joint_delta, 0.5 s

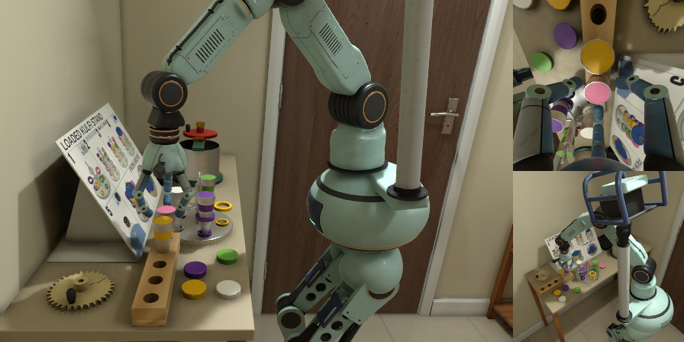R joints -26 32 98 -4 43 59, 451 229 915, 0 0 -100, 87 -49 -1, 55, tips 0 -35 146, 31 18 146, -30 18 146. Torso joints 278. Base. Camera 349 1044 1292, -10 -94 -33, -99 9 7

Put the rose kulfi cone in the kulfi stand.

R501510503499485500488t500510500i491495500m508495500 B500500500
